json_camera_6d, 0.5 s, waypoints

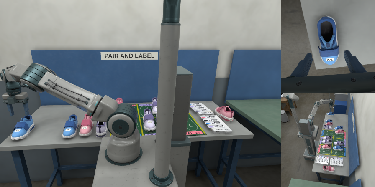R -690 114 1009, -1 94 34, 100 -1 6, 72. Base. Camera 585, 1 -94 -34
{"arm": {"position": [-0.690, 0.114, 1.009], "rotation": [-0.057, -0.341, 0.938, 0.998, -0.006, 0.059], "gripper": 0.072}, "base": [0.000, 0.000, 0.000]}

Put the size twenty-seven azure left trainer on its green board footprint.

{"arm": {"position": [-0.691, 0.140, 1.032], "rotation": [-0.058, -0.341, 0.938, 0.998, -0.003, 0.060], "gripper": 0.072}, "base": [0.000, 0.000, 0.000]}
